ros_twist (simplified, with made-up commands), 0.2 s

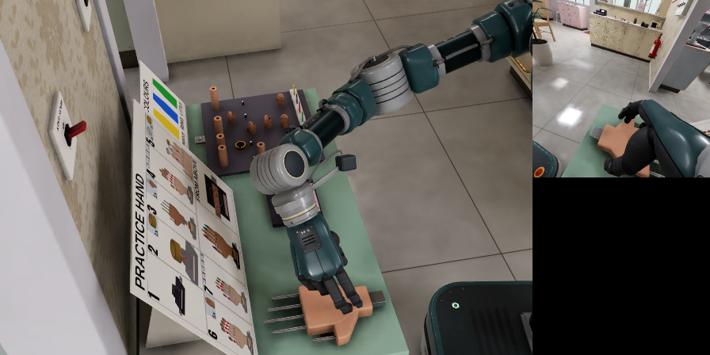R 463 268 57, -40 -7 -91, -13 99 -1, 73, tips 15 3 124, 24 90 125, 6 90 125, -10 40 66, -21 39 60. Base. Camera 527 901 905, 6 -72 -69, -100 -3 -6

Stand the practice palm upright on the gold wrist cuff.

twist: {linear: {x: -0.038, y: 0.031, z: -0.054}, angular: {x: 0.03, y: 0.05, z: 0.15}}
gripper: {position: 0.073}
thumb: {thumb_x: 0.000, thumb_y: 0.000, thumb_z: 0.000}
index: {index_x: 0.000, index_y: 0.000, index_z: 0.000}
middle: {middle_x: 0.000, middle_y: 0.000, middle_z: 0.000}
ring: {ring_x: 0.000, ring_y: 0.000, ring_z: 0.000}
little: {little_x: 0.000, little_y: 0.000, little_z: 0.000}
cmd_vel: {linear: {x: 0.000, y: 0.000}, angular: {z: 0.00}}
